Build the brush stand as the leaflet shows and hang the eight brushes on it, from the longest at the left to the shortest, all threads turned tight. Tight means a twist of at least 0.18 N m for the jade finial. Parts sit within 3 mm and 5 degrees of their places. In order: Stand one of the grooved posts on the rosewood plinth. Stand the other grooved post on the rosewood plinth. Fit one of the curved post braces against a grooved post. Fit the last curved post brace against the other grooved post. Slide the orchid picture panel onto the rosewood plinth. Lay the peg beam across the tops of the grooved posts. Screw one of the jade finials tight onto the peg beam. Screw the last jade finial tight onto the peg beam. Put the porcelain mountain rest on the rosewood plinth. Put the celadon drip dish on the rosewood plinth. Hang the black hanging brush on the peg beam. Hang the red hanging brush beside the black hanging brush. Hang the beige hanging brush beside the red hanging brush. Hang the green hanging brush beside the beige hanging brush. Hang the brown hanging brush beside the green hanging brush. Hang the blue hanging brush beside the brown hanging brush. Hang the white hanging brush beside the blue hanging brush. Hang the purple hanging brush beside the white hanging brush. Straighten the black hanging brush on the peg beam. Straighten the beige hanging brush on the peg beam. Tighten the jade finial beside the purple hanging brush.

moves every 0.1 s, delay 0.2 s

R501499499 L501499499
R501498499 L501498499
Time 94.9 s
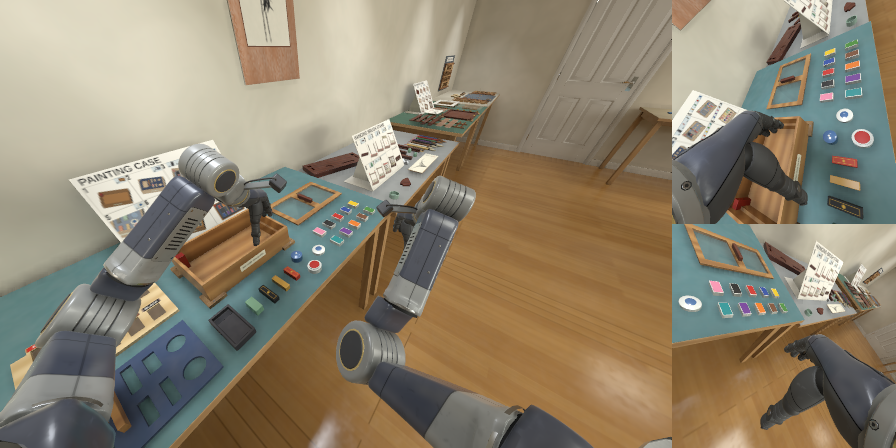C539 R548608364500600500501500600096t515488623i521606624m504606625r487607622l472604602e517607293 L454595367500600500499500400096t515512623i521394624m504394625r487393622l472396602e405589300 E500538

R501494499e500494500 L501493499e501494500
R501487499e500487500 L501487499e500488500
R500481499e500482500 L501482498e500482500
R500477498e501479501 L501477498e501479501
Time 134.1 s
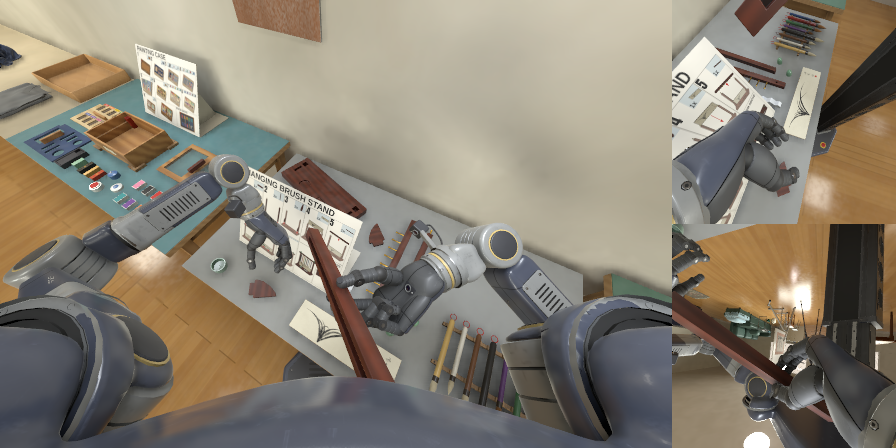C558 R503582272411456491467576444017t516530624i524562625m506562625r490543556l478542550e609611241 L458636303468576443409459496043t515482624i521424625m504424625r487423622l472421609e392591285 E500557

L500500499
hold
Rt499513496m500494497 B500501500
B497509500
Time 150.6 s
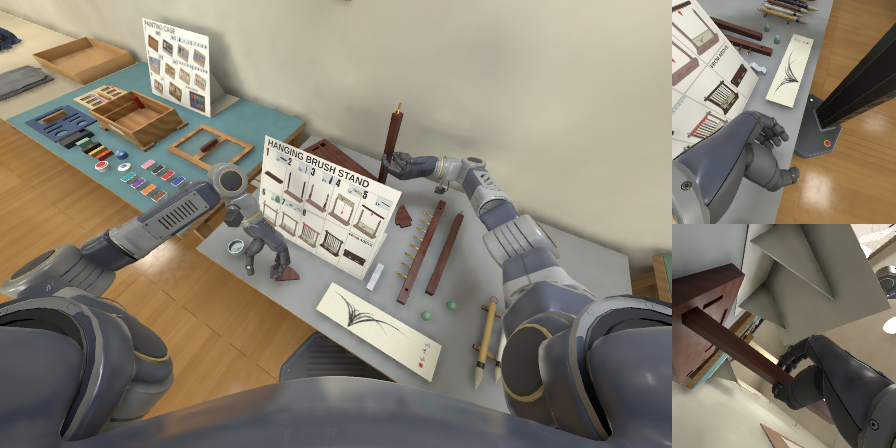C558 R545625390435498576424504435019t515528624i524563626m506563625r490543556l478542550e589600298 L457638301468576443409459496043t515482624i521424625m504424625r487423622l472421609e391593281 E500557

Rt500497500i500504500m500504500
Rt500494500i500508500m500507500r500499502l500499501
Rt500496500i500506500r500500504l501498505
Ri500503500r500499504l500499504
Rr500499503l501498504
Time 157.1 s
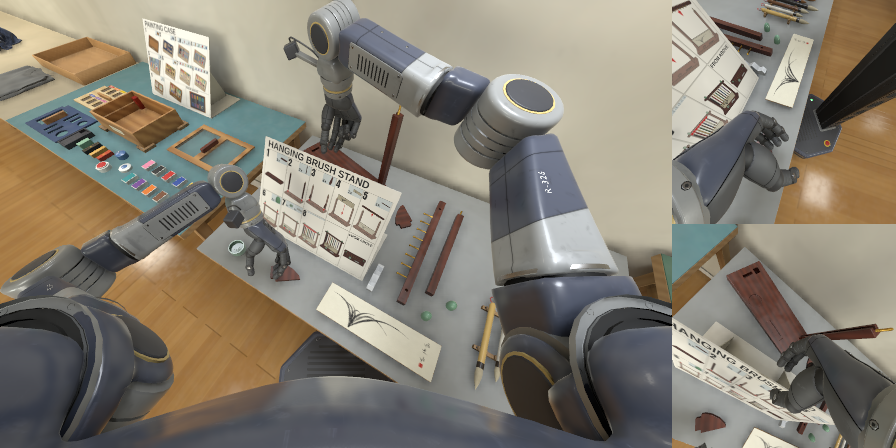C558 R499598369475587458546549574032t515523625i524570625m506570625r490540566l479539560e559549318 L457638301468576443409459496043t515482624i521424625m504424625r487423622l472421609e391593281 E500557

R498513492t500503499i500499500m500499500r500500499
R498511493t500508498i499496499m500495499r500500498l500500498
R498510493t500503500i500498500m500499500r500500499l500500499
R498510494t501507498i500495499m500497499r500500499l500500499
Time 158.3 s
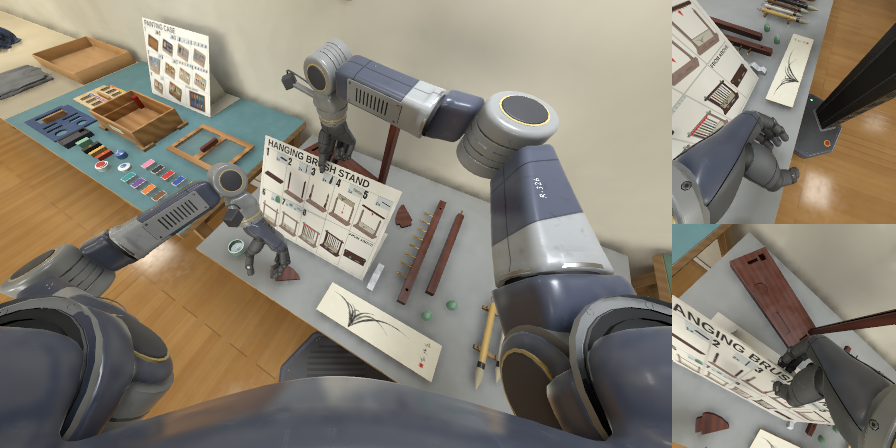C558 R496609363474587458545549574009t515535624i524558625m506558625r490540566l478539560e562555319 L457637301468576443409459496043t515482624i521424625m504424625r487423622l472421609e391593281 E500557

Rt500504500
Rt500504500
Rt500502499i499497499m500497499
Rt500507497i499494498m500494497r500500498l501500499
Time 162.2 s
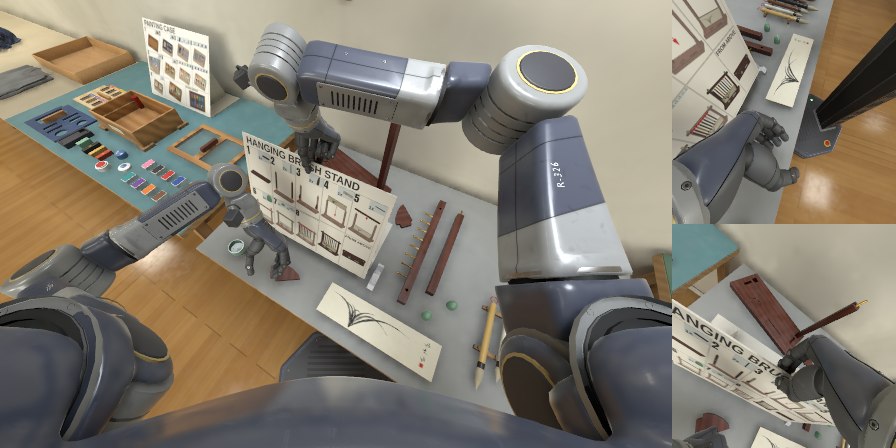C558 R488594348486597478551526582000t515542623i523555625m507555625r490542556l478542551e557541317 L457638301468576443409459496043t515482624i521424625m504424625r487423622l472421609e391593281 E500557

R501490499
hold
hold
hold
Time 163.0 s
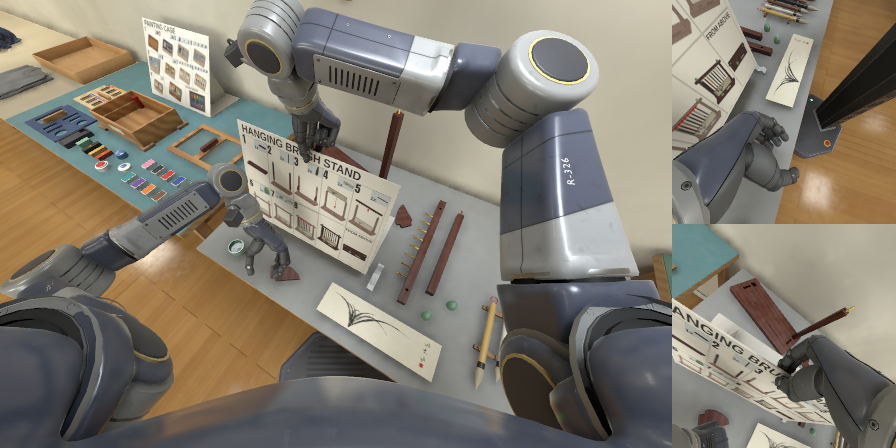C558 R488587348486597478551526582000t515542623i523555625m507555625r490542556l478542551e557539316 L457638301468576443409459496043t515482624i521424625m504424625r487423622l472421609e391593281 E500557

hold
hold
R514499495
R528499492500501500500
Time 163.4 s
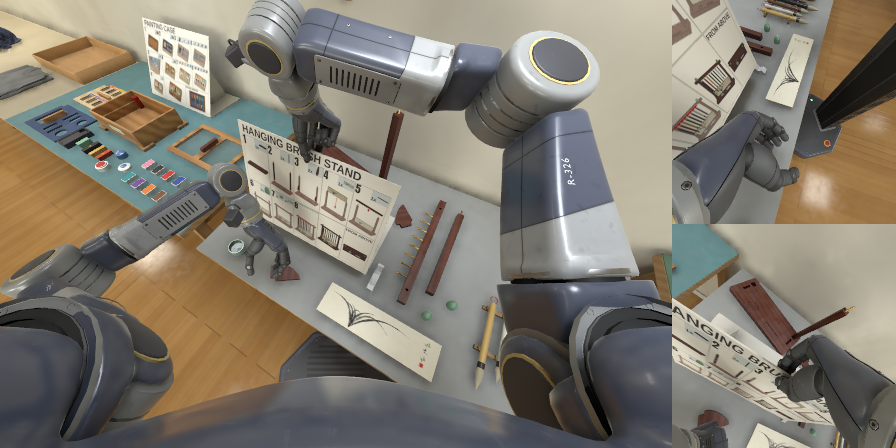C558 R488587348485597478551526582000t515542623i523555625m507555625r490542556l478542551e557539316 L457638301468576443409459496043t515482624i521424625m504424625r487423622l472421609e391593281 E500557

R540499489e537496494
R547499487500502500500e544495490
R550499485e546498487
R551499485500502500500e547501484
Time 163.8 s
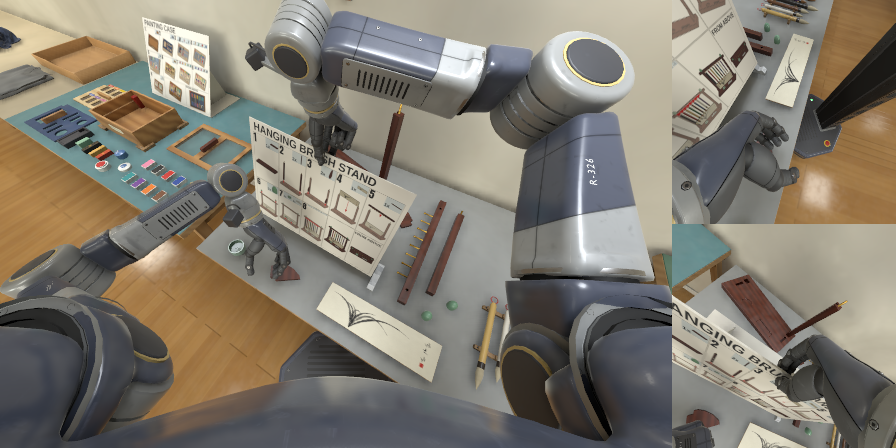C558 R498588346485597479552526582000t515542623i523555625m507555625r490542556l478542551e568538314 L457638301468576443409459496043t515482624i521424625m504424625r487423622l472421609e391593281 E500557

R552499485499502500500e546502480
R552500485499502499500e546508478
R552500485500502499500e544517477
R552499484500502500500e542524475
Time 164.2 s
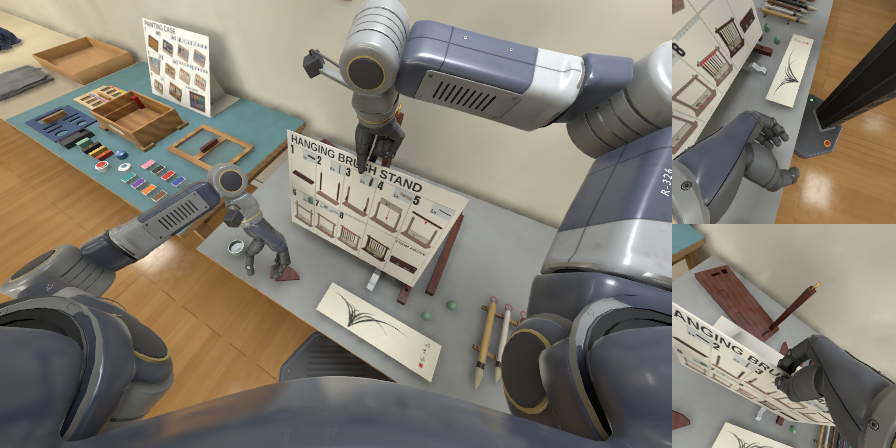C558 R523588339484597479554526580000t515542623i523555625m507555625r490542556l478542551e593539304 L457638301468576443409459496043t515482624i521424625m504424625r487423622l472421609e391593281 E500557

R552499484499502500500e541523470
R552500484499502500500e537520466
R551500484500502499500e535513460
R551500485500502499500e532502453
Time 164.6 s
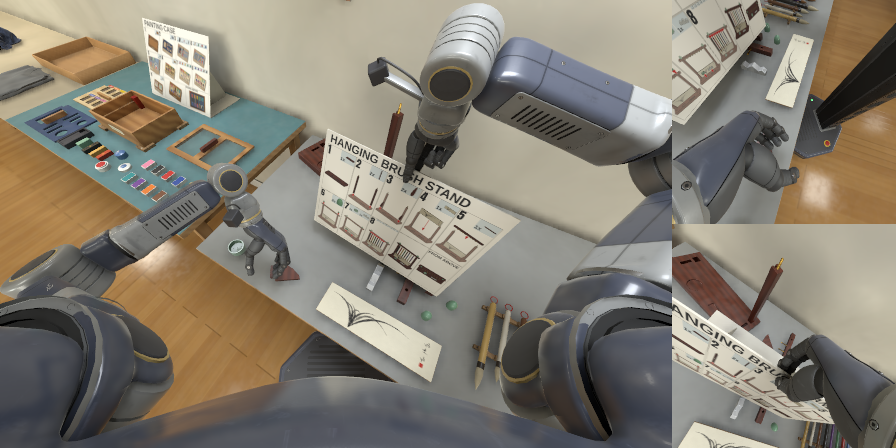C558 R545588332484597480557526578000t515542623i523555625m507555625r490542556l478542551e612549290 L457638301468576443409459496043t515482624i521424625m504424625r487423622l472421609e391593281 E500557

R551499486e528498448
R551499486499502500500e523503449
R552499487e519510450
R552499488500502500500e514513453
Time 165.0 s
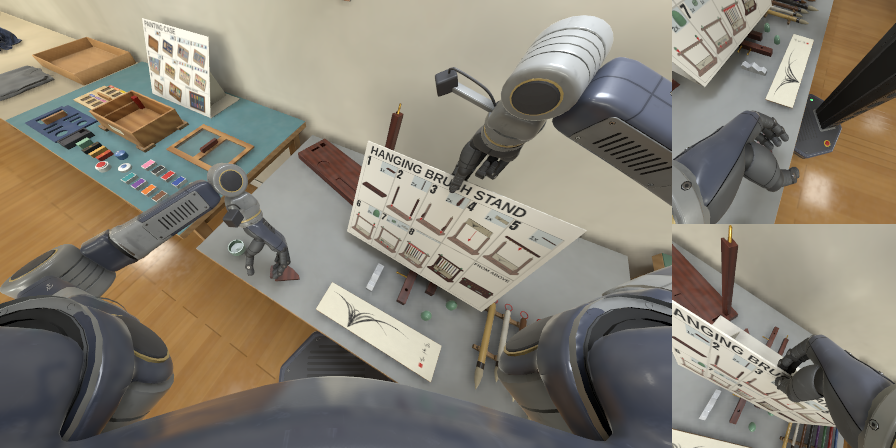C558 R568588326484597480559526576000t515542623i523555625m507555625r490542556l478542551e624550268 L457638302468576443409459496043t515482624i521424625m504424625r487423622l472421609e391593282 E500557

R552499489e509513457
R551499490500501499500e506513461
R552499490500501499500e503512464
R552499491500501499500e501508467
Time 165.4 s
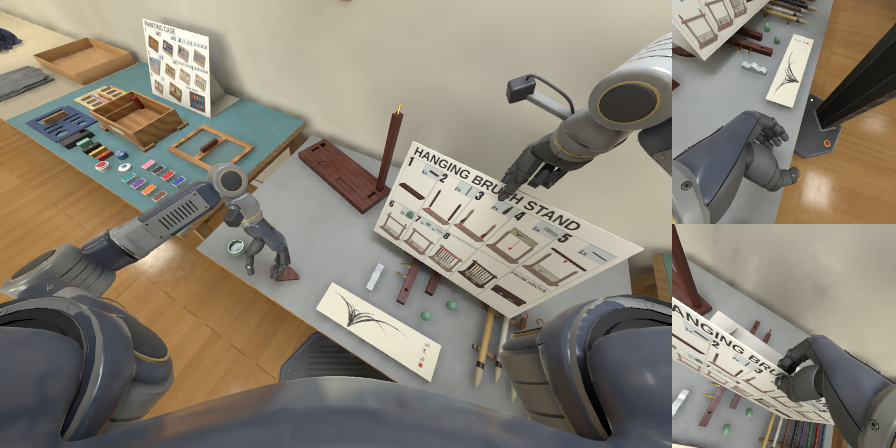C558 R588589321482596480561527575000t515542623i523555625m507555625r490542556l478542551e628555252 L457638302468576443409459496043t515482624i521424625m504424625r487423622l472421609e391593282 E500557

R552499492500502500500e500508473
R552499492e499507479
R552499492e499504482
R552499492500501499500e499502486
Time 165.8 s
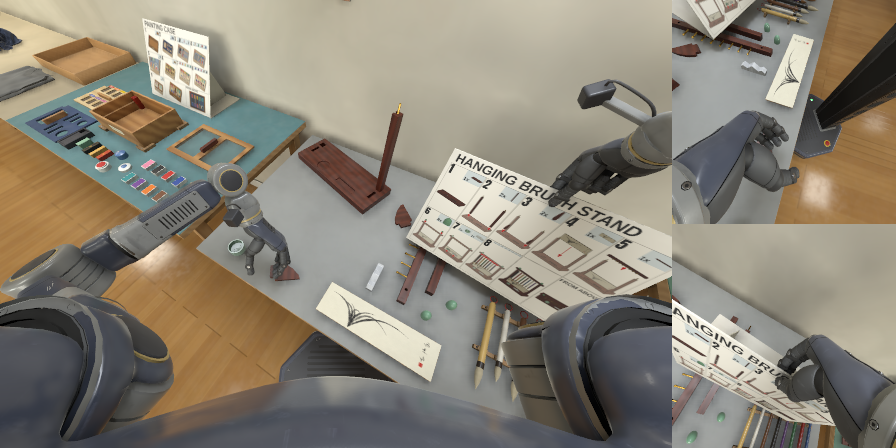C558 R614589317482596480562527573000t515542623i523555625m507555625r490542556l478542551e628561236 L457638302468576443409459496043t515482624i521424625m504424625r487423622l472421609e391593282 E500557

R551498492t501513495i499493497r500501499e499501490
R551498492500501499500e499502493
R548499492501501499500e500500499
R543501493e500501500
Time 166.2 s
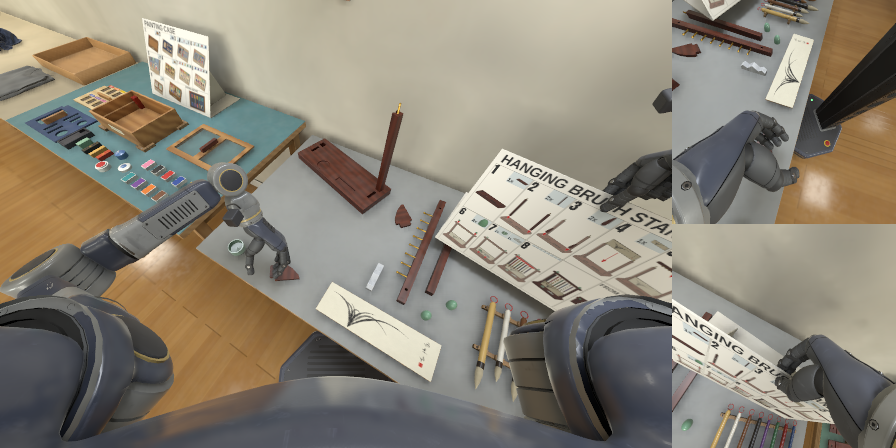C558 R637589313482596480563527573000t515541623i524555625m507555625r490542556l478542551e627561231 L457637302468576443409459496043t515482624i521424625m504424625r487423622l472421609e391593282 E500557

R534503494500501499500e500502501
R523506496e500504502
R512509498e500504501
R503512498
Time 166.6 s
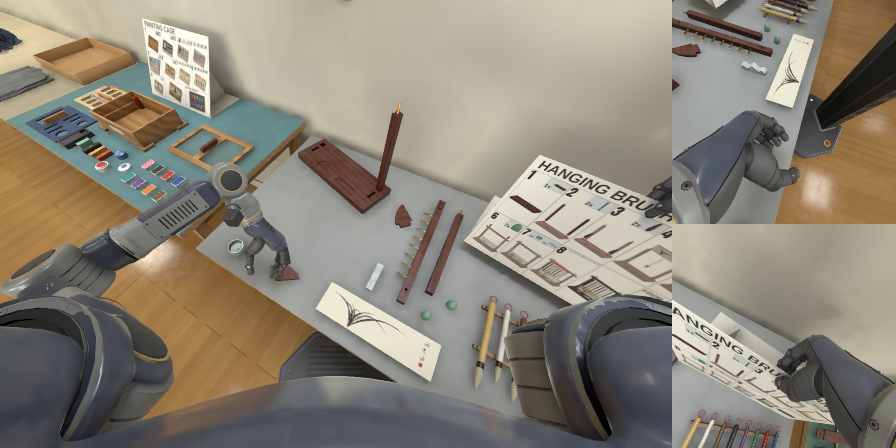C558 R654590311482596481564526572000t515541624i524555625m507555625r490543556l478542551e627562231 L457637302468576443409459496043t515482624i521424625m504424625r487423622l472421609e390593282 E500557

R500512498
R499511499
R499510499
R499508499
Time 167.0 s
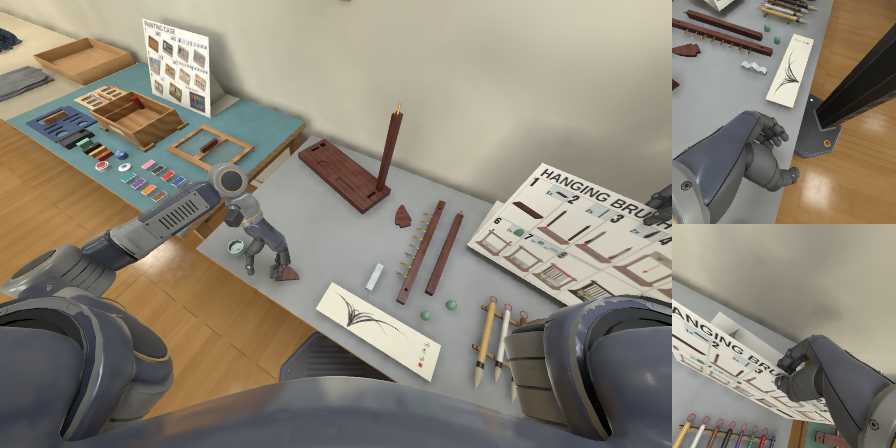C558 R657596310482597481564526572000t515541624i524555625m507555625r490543556l478542551e627565231 L457638302468576443409459496043t515482624i521424625m504424625r487423622l472421609e391593282 E500557

R499503499
hold
hold
R498498499
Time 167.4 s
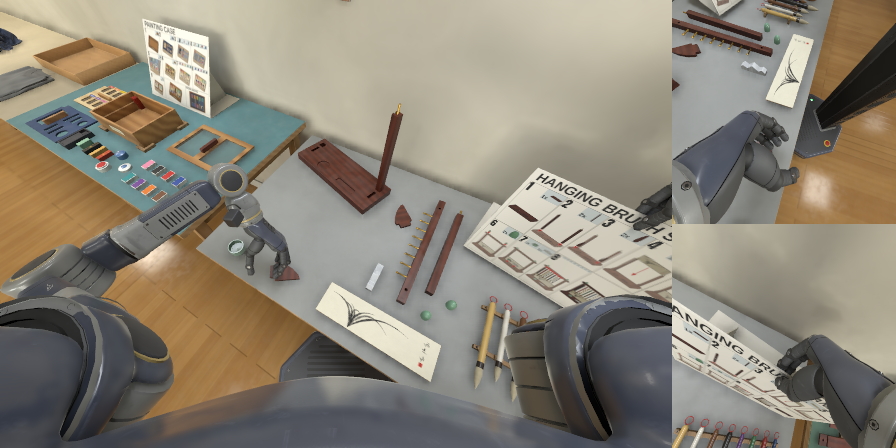C558 R657600310482597481564526572000t515541624i524555625m507555625r490543556l478542551e626567230 L457638302468576443409459496043t515482624i521424625m504424625r487423622l472421609e390593282 E500557

hold
R498498498
R497499497
R497500496501501501500
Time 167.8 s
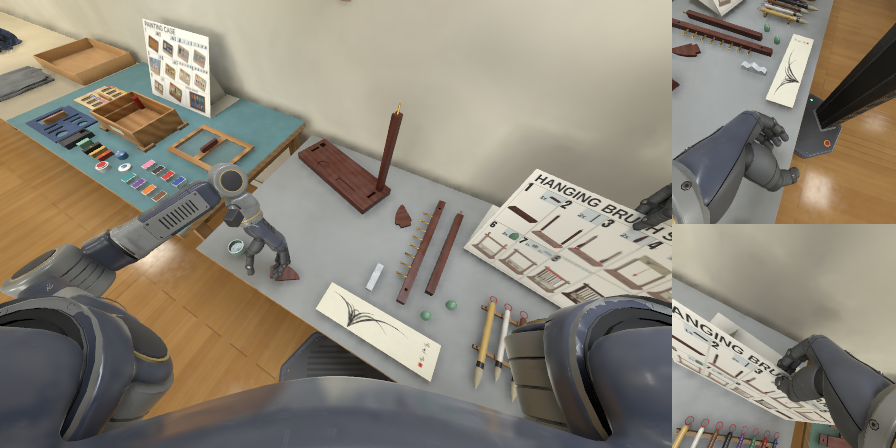C558 R657600310483597481564526572000t515541624i524555625m507555625r490543556l478542551e626567230 L457638302468576443409459496043t515482624i521424625m504424625r487423622l472421609e391593282 E500557

R496501495
R496502496
R497503497
R500504500499500501500
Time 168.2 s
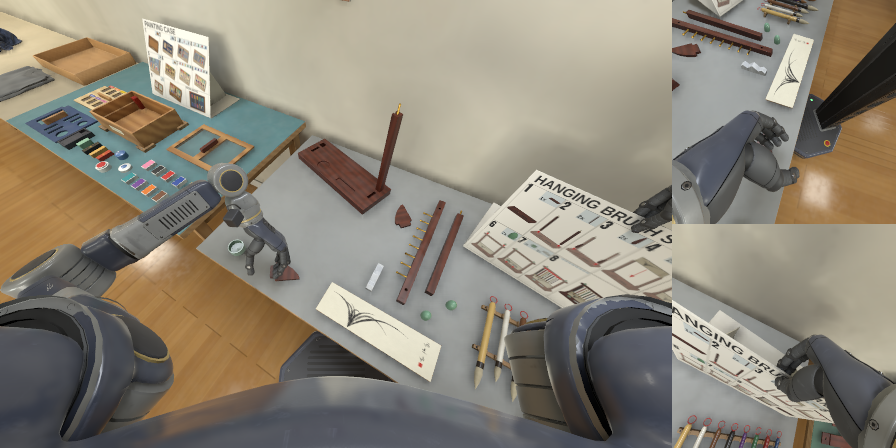C558 R656601309481597482565526572000t515541624i524555625m507555625r490543556l478542551e626569229 L457638302468576443409459496043t515482624i521424625m504424625r487423622l472421609e391593282 E500557

R502504503498500502500
R505503506497500503500
R507503508497500503500
R508503509496500503500
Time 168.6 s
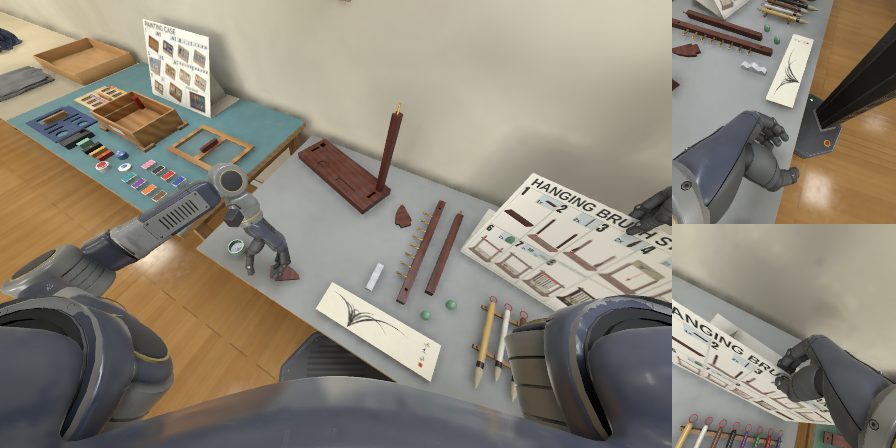C558 R657603310480596480564528571000t515541624i524555625m507555625r490543556l478542551e626569230 L457638302468576443409459496043t515482624i521424625m504424625r487423622l472421609e391593282 E500557

R508503509496500503500
R508503509496500503500
R507503509496500503500
R507503508497500503500
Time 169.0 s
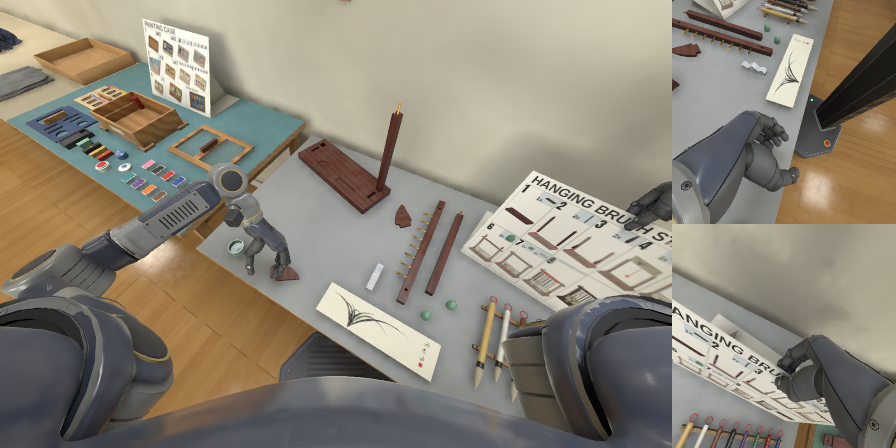C558 R660605314475593475563535569000t515541624i524555625m507555625r490543556l478542551e628568238 L457638302468576443409459496043t515482624i521424625m504424625r487423622l472421609e391593282 E500557

R506503507497500503500
R506503507497500503500
R506503507497500502500
R506504507497500502500
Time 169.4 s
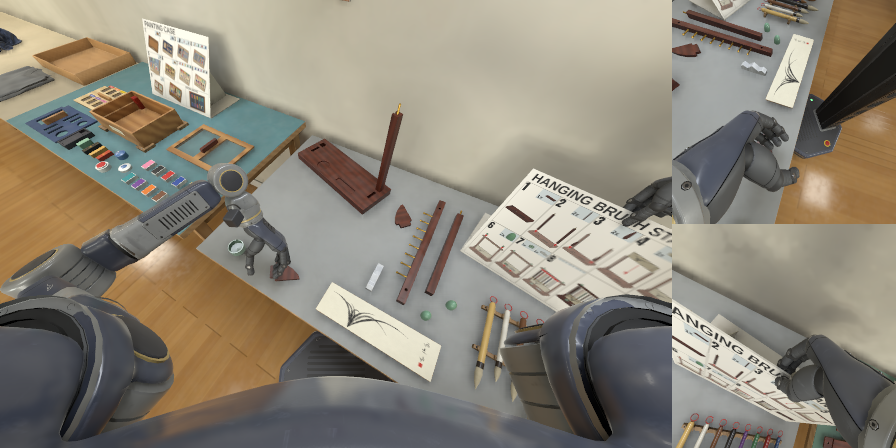C558 R664607318469590469560544567000t515541624i524555625m507555625r490543556l478542551e628565250 L457638302468576443409459496043t515482624i521424625m504424625r487423622l472421609e391593282 E500557

R506504507497500503500
R505503507497500503500
R504502505497500502500
R502501503t502514495i499494498m499493497
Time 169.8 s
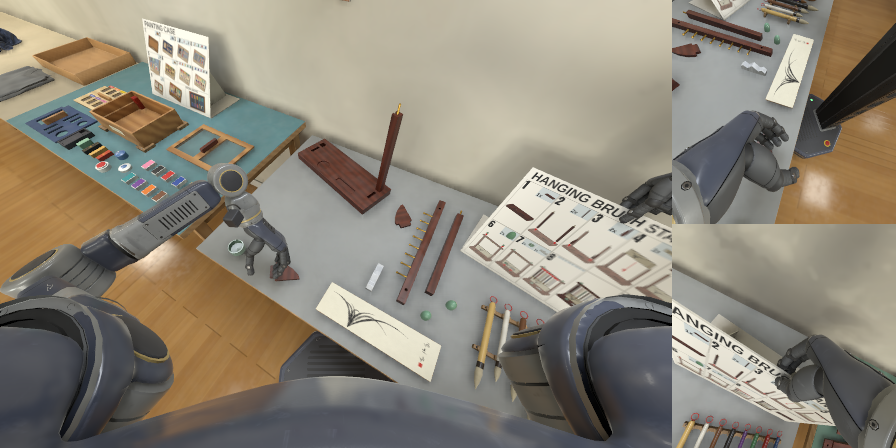C558 R667609321466587465558549565000t515541624i524555625m507555625r490543556l478542551e627564257 L457638302468576443409459496043t515482624i521424625m504424625r487423622l472421609e391593282 E500557

hold
R500501500
hold
hold
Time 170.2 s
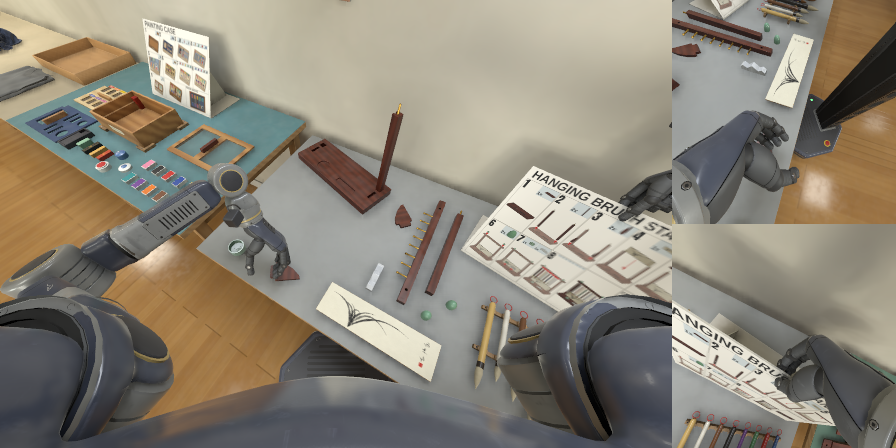C558 R668610322464586463557552564000t515540624i524554625m506554625r490543556l478542551e626563263 L457638302468576443409459496043t515482624i521424625m504424625r487423622l472421609e391593282 E500557

R499499499
hold
hold
hold
hold
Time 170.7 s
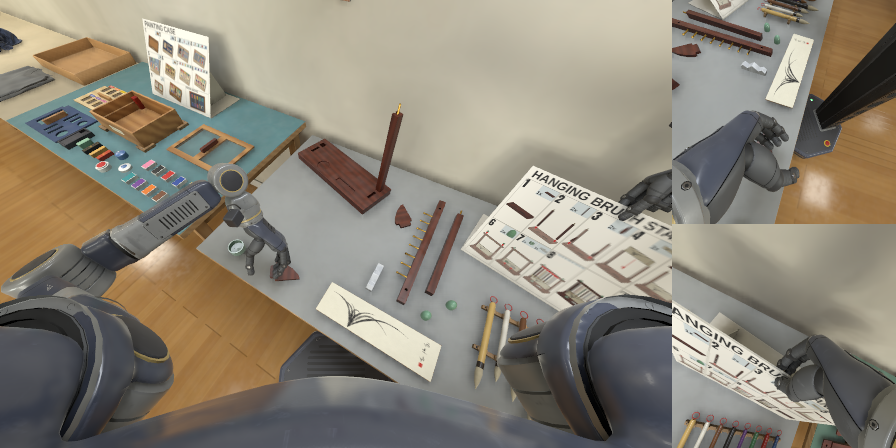C558 R668610322464586463557552564000t515541624i524554625m506554625r490543556l478542551e626563263 L457638302468576443409459496043t515482624i521424625m504424625r487423622l472421609e391593282 E500557

Rt501511496i499496498m499496498
Rt500503499i500499499m500499499
Rt500499500i500501500m500501500
Rt500498500i500502500m500502500
Rt500497500i500503500m500503500
Rt500496500i500504500m500504500r500500501
R499499499t500493500i500506500m500506500r500499502l500500503
Rr500498506l500499504
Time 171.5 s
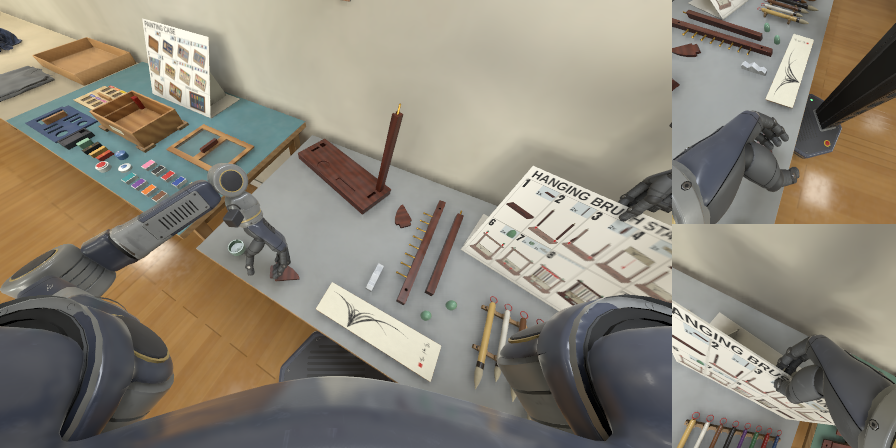C558 R668610322464586463557552564004t515538624i524557625m506557625r490543556l478542551e626563263 L457638302468576443409459496043t515482624i521424625m504424625r487423622l472421609e391593282 E500557

Rr500499504l501498506
Rr500499506l501498503
Rt500495500i499505500m500505500r500499505l500500502
R501496501t500490500i499509500m500509500l500500502
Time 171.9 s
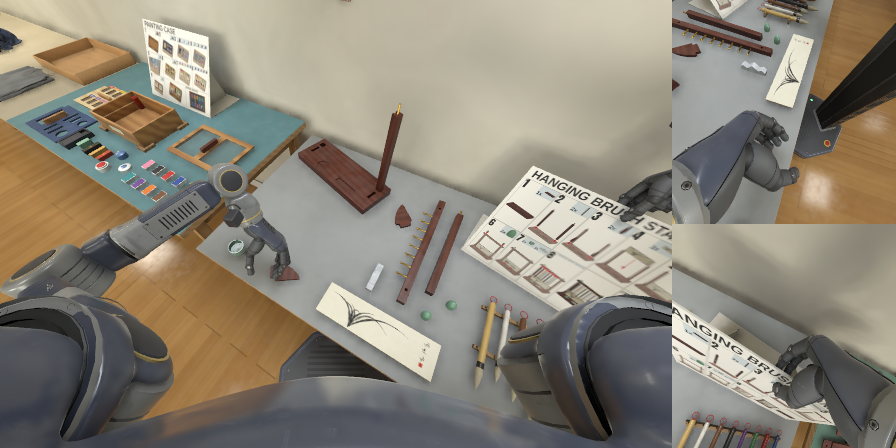C558 R668610322464586463557552564016t515532624i524562625m506563625r490541561l478540556e626563263 L457638302468576443409459496043t515482624i521424625m504424625r487423622l472421609e391593282 E500557

R503492503r500500502
R504488505
R505484506l500499501
R506480507
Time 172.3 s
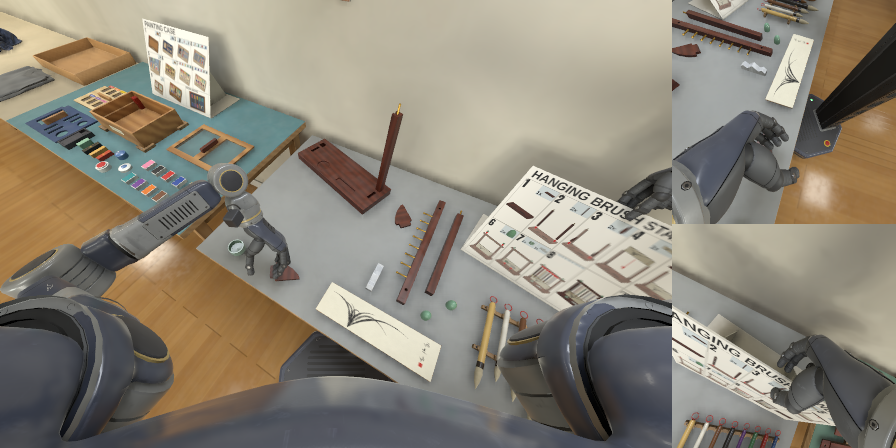C558 R670607324464586463557552563034t515522624i523571625m506571625r490540566l478540558e625560267 L457638302468576443409459496043t515482624i521424625m504424625r487423622l472421609e391593282 E500557

R506479507
R503484505
R500492502
hold
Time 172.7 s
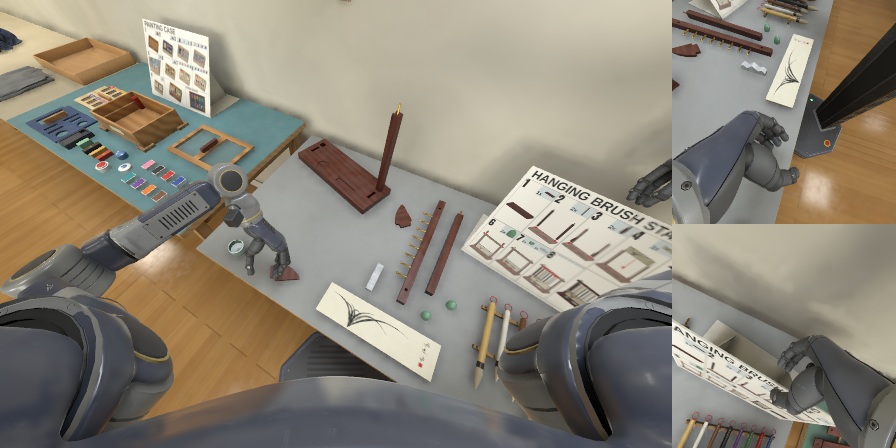C558 R672600327464586463557552564035t515522624i523571625m506571625r490540566l478539559e621554276 L457638302468576443409459496043t515482624i521424625m504424625r487423622l472421609e391593282 E500557

hold
hold
hold
hold
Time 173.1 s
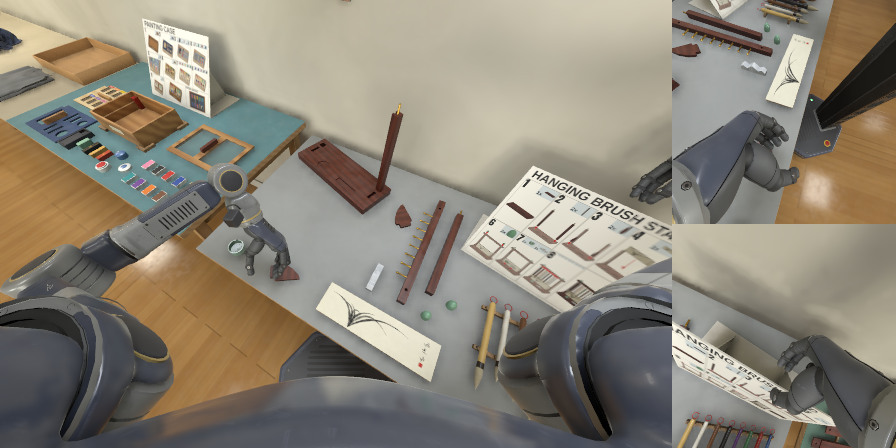C558 R673599327464586463557552564035t515522624i523571625m506571625r490540566l478539559e619552280 L457638302468576443409459496043t515482624i521424625m504424625r487423622l472421609e391593282 E500557

R497498499i500501500m500501500 L500499499
R491496499501496500500 L508493499
R483494499503492500500 L516485499
R474492498505489500500 L524479499
R467490499505486501500 L530474498
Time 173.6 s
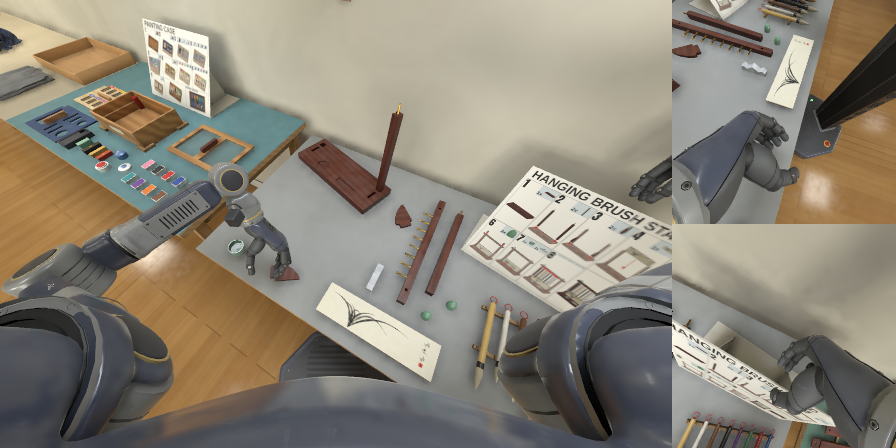C558 R671598327466586462555551566035t515522624i523572625m506572625r490540566l478539559e623555272 L459636301468576443409459496043t515482624i521424625m504424625r487423622l472421609e392593284 E500557

R463489500506484501500e508507474 L533472498e517488529
R461488500506483501500 L533472499
R459489499506483502500 L529475499
R457490500506483502500 L523479499
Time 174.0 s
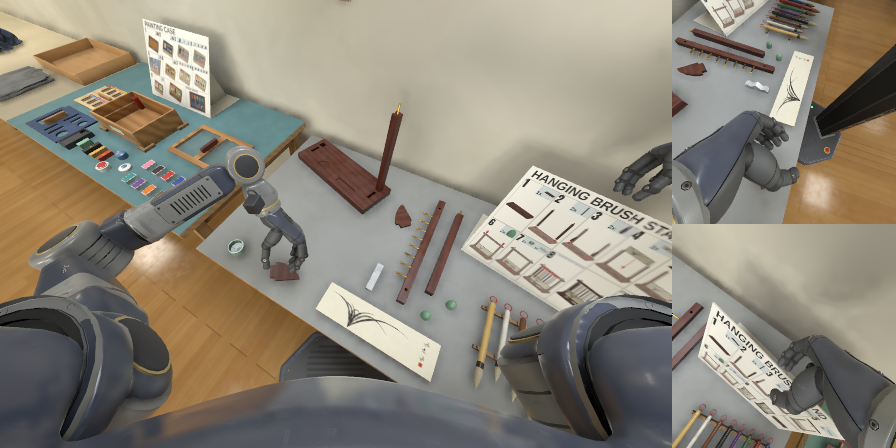C558 R659595328473589463541546579036t515522624i523572625m506572625r490540566l478539559e626558261 L471626301468576444409458496043t515482624i521424625m504424625r487423622l472421609e397589293 E500557

R454493501506483501500e502509489 L514487499
R451495501506483501500
R447498500506483502500
R445500500506483502500
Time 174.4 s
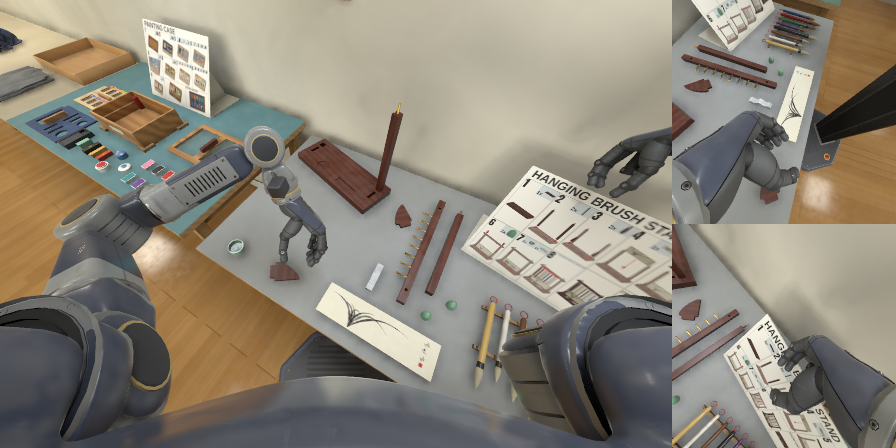C558 R638591329482592465516537591036t515522624i523572625m506572625r490540566l478539559e627564252 L482617301468576444409458496043t515482624i521424625m504424625r487423622l472421609e404585302 E500557

R448504500506483501500e499514496
R453509500506484501500
R459517500506483502500
R465525500506483502500
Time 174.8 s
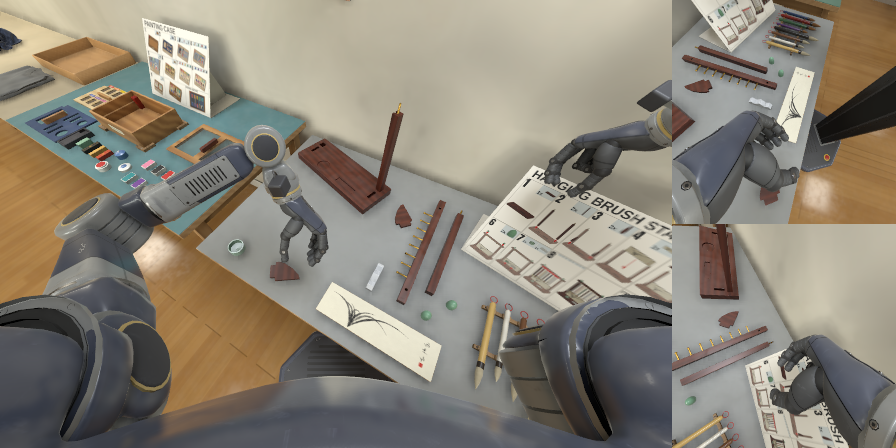C558 R616593329490595470491529595036t515522624i523572625m506572625r490540566l478539559e627571250 L482617301468576443409459496043t515482624i521424625m504424625r487423622l472421609e405586302 E500557

R472532500506483501500
R477537499506483501500e492530494
R480540498506483501500e491529492
R483542498507483501500e489530491
